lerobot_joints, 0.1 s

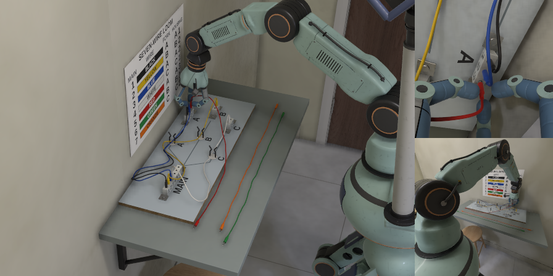R joints 17 52 67 6 46 -13, 626 -182 57, 14 0 -99, 98 -12 14, 16, tips 0 -14 133, 15 10 133, -13 7 133. Torso joints 274. Base. Camera -15 1445 1254, 26 -75 -61, -94 -35 2
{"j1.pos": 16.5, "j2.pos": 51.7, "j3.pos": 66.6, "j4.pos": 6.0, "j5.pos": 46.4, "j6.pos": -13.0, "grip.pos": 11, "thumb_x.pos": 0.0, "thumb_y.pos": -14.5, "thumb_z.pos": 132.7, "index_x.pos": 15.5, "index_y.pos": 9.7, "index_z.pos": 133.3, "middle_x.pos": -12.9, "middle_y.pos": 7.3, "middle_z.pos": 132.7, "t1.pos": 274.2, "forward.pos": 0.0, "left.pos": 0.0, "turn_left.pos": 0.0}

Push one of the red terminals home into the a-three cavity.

{"j1.pos": 16.4, "j2.pos": 52.0, "j3.pos": 66.1, "j4.pos": 6.0, "j5.pos": 46.8, "j6.pos": -12.6, "grip.pos": 4, "thumb_x.pos": 0.0, "thumb_y.pos": -9.5, "thumb_z.pos": 132.7, "index_x.pos": 10.5, "index_y.pos": 6.7, "index_z.pos": 132.3, "middle_x.pos": -8.8, "middle_y.pos": 5.6, "middle_z.pos": 132.7, "t1.pos": 274.2, "forward.pos": 0.0, "left.pos": -0.1, "turn_left.pos": 0.0}
